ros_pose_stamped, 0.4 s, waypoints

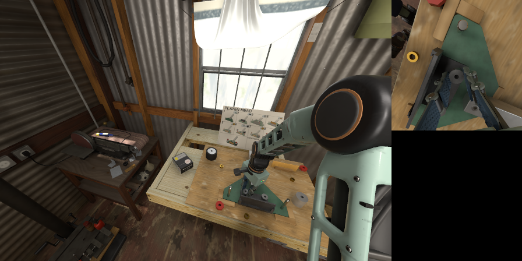R 432 154 63, 1 0 -100, 57 82 1, 27. Base. Camera -5 180 689, 69 43 -58, 53 -85 0
pose: {position: {x: 0.4319, y: 0.1539, z: 0.0629}, orientation: {x: 0.298, y: 0.955, z: 0.003, w: 0.005}}
gripper: {position: 0.0269}
base: {forward: 0.0000, left: 0.0000, turn_left: 0.000}

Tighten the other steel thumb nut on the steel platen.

pose: {position: {x: 0.4313, y: 0.1582, z: 0.0639}, orientation: {x: 0.671, y: 0.742, z: 0.009, w: 0.002}}
gripper: {position: 0.0171}
base: {forward: 0.0000, left: 0.0001, turn_left: 0.000}
